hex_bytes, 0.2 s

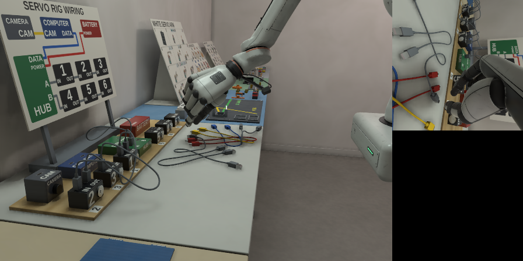R -11 272 1077, -48 78 39, -65 -1 -76, 0, tips 29 48 177, 30 84 178, 8 53 98, -14 52 85, -30 52 79. Base. Camera 344, 0 28 96, 100 -1 0

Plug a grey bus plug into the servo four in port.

8527FC7D6847807838FFF800800800800800800800800800800800800800800800800800800
